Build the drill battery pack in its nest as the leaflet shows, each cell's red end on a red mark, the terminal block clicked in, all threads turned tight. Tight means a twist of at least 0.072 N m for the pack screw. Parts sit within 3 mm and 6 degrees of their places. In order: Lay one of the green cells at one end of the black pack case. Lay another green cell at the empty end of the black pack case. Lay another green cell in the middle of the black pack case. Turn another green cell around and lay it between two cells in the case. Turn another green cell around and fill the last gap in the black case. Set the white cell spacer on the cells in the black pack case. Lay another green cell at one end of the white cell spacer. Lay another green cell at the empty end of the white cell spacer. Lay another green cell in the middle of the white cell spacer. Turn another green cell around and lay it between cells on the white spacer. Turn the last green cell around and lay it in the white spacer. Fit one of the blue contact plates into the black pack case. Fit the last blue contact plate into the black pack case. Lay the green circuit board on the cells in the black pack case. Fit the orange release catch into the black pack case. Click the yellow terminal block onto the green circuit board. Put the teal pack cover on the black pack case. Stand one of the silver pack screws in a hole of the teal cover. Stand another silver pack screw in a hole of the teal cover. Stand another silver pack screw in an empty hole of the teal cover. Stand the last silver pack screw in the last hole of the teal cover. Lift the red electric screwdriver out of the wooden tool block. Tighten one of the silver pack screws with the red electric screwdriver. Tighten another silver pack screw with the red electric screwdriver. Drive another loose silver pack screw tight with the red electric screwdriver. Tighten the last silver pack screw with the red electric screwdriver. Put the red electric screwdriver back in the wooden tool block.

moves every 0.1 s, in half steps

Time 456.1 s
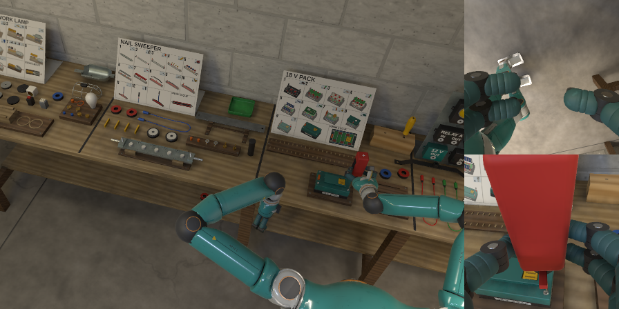C549 R642814510508538592600499492035t500473646i512525646m488525646e695760423 L548826456500600501556499583033t500526629i512476631m488476631e485770415

R500494500500498500500
hold
hold
hold
R499484501500512500500
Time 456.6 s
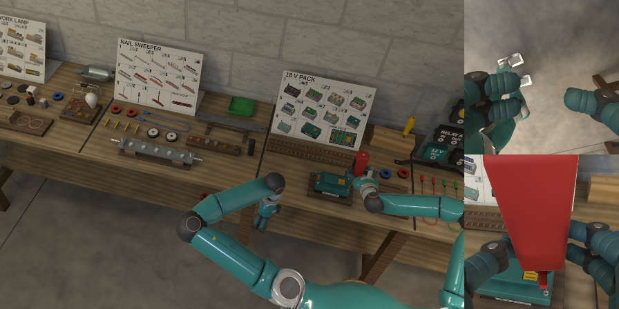C549 R642813510507538592600499492035t500473646i512525646m488525646e696760422 L548826456500600501556499583033t500526629i512476631m488476631e485770415

R497468500500524500500
R494460500500528500500
R497464500499526499500
R499476499499516499500
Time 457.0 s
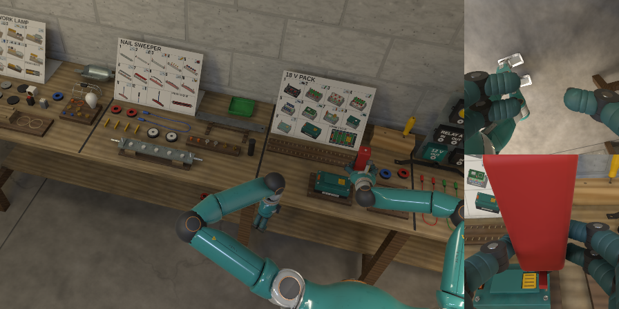C549 R641806510524539589597499474035t500473646i512525646m488525646e687757424 L548826456500600501556499583033t500526629i512476631m488476631e485770415

R500492500500506500500
Re497494497
R500500500
hold
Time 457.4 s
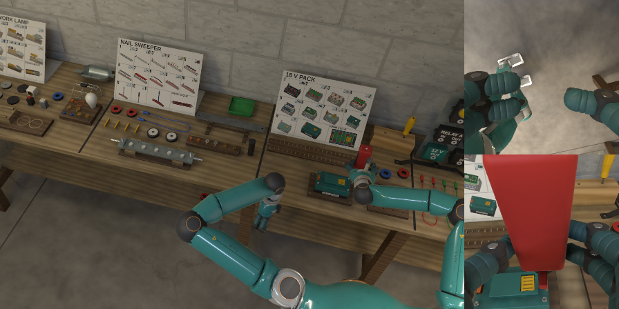C549 R642805510527539588596499471035t500473646i512525646m488525646e685755423 L548826456500600501556499583033t500526629i512476631m488476631e485770415

hold
hold
B502499500
B509496500
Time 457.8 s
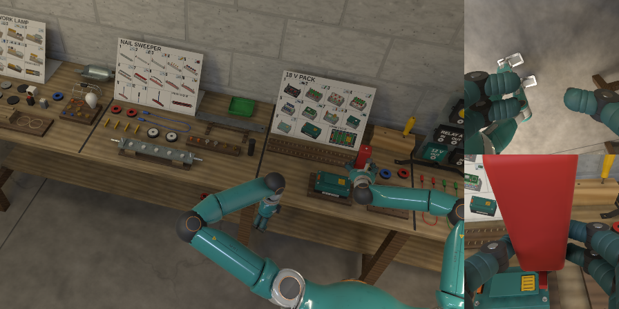C549 R642805510527539588596499471035t500473646i512525646m488525646e685756424 L548826456500600501556499583033t500526629i512476631m488476631e485770415

B518492500
R504502504 B528488500
B537485500
B545482500
